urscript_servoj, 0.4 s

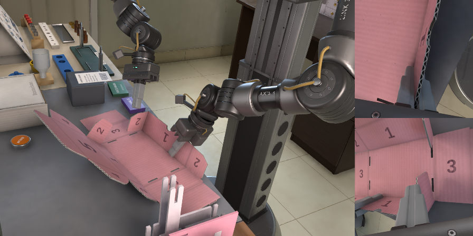R joints 37 40 -95 113 -5 -48 101, 386 -108 102, 42 42 -80, 18 -91 -38, 0. L joints 39 25 -102 96 -16 -47 28, 361 50 17, 29 -34 -90, -95 1 -31, 3. Torso joints 898. Base. Camera 962 666 668, -59 -61 -53, -76 65 10
servoj([0.6494, 0.7013, -1.6658, 1.9797, -0.0946, -0.8356, 1.7700]) # right
rq_move(255) # right
servoj([0.6889, 0.4311, -1.7886, 1.6793, -0.2859, -0.8130, 0.4842]) # left
rq_move(249) # left
set_torso([0.898])
set_base([0.000, 0.000, 0.0000])

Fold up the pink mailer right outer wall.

servoj([0.4306, 0.7714, -1.7474, 2.0773, 0.5116, -0.9444, 1.2064]) # right
rq_move(254) # right
servoj([0.6923, 0.4915, -1.7860, 1.7418, -0.2216, -0.7459, 0.4555]) # left
rq_move(255) # left
set_base([0.000, 0.000, 0.0003])
